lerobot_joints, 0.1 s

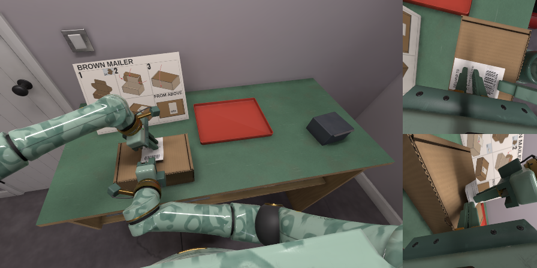R joints 26 -6 -77 86 -11 -97 19, 418 105 119, 90 3 -43, 43 1 90, 0. L joints 65 32 -81 86 96 -75 -17, 493 99 115, 9 -33 -94, -100 -2 -9, 12. Torso joints 484. Base. Camera 102 -11 635, 62 -10 -78, -15 -99 0
{"right_j1.pos": 25.9, "right_j2.pos": -5.6, "right_j3.pos": -77.3, "right_j4.pos": 85.5, "right_j5.pos": -11.4, "right_j6.pos": -97.1, "right_j7.pos": 18.6, "right_grip.pos": 0, "left_j1.pos": 64.9, "left_j2.pos": 31.7, "left_j3.pos": -81.5, "left_j4.pos": 85.7, "left_j5.pos": 96.5, "left_j6.pos": -74.9, "left_j7.pos": -17.1, "left_grip.pos": 11, "t1.pos": 483.7, "forward.pos": 0.0, "left.pos": 0.0, "turn_left.pos": 0.0}

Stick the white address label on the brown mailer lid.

{"right_j1.pos": 25.9, "right_j2.pos": -5.7, "right_j3.pos": -77.3, "right_j4.pos": 85.4, "right_j5.pos": -11.3, "right_j6.pos": -97.2, "right_j7.pos": 18.5, "right_grip.pos": 0, "left_j1.pos": 65.6, "left_j2.pos": 29.1, "left_j3.pos": -81.4, "left_j4.pos": 79.3, "left_j5.pos": 103.4, "left_j6.pos": -78.7, "left_j7.pos": -19.9, "left_grip.pos": 11, "t1.pos": 483.7, "forward.pos": 0.0, "left.pos": 0.0, "turn_left.pos": 0.0}
